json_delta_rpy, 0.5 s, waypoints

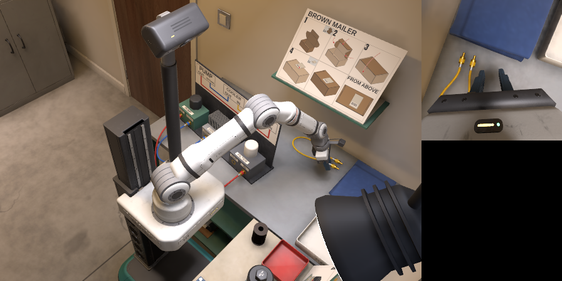R 380 649 92, 39 22 -90, 43 -90 -4, 31. Base. Camera 647 -473 1374, -43 50 -75, 74 67 2

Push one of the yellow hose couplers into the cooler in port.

{"arm": {"position": {"x": -4.5, "y": 66.9, "z": -19.4}, "rotation": {"roll": 2.5, "pitch": 2.4, "yaw": -7.9}}}
